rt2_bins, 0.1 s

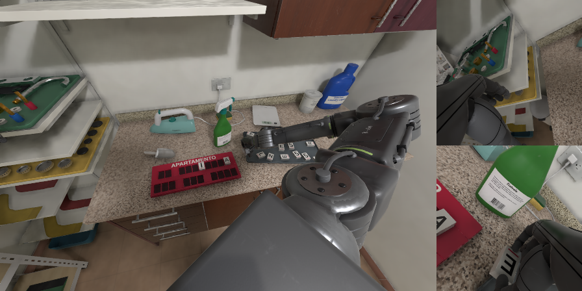R 372 -466 959, 0 0 -100, 94 -34 0, 23, tips 14 15 91, 14 63 91, 5 38 53, -9 35 47, -18 35 43. L 546 164 1296, 0 0 -100, -100 0 0, 81, tips 13 10 103, 18 -89 104, 3 -90 105, -11 -90 102, -24 -88 86. Base. Head -41 48. Camera 112 -53 1525, 50 -44 -75, -66 -75 0

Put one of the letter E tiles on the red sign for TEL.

0 129 140 128 128 128 151 230 128 128 128 128 128 128 128 128 128 128 128 128 128 128 128 128 128 128 128 128 128 0 128 128 128 128 128 128 128 128 128 128 128 128 128 128 128 128 128 128 128 128
